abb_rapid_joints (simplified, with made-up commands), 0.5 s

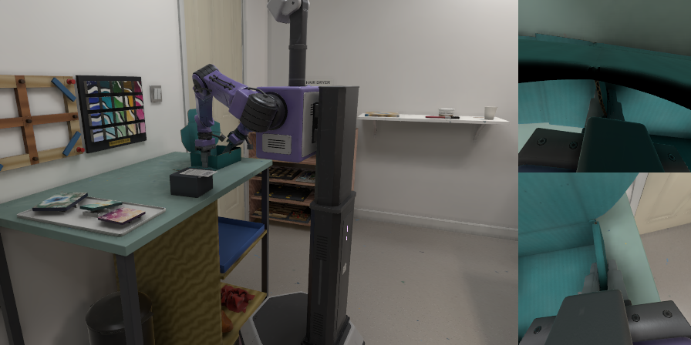R joints 107 64 53 122 -122 -59 91, 544 -250 35, 64 2 -76, 6 -100 3, 13. L joints 116 -14 37 69 -17 -65 69, 520 -49 15, 0 1 -100, 1 -100 -1, 7. Torso joints 740. Base. Camera -458 1162 383, 48 -84 -26, -87 -50 0
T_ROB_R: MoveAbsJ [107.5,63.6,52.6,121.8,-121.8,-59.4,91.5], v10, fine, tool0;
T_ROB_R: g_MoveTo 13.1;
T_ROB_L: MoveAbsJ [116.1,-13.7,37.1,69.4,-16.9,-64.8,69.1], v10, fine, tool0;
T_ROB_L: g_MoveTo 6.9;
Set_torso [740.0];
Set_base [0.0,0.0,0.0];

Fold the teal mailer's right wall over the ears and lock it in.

T_ROB_R: MoveAbsJ [104.6,61.2,51.5,119.6,-125.6,-58.5,93.8], v40, fine, tool0;
T_ROB_R: g_MoveTo 23.7;
T_ROB_L: MoveAbsJ [115.0,-14.0,37.1,68.2,-16.8,-65.1,68.7], v10, fine, tool0;
T_ROB_L: g_MoveTo 0.0;
Set_torso [738.5];
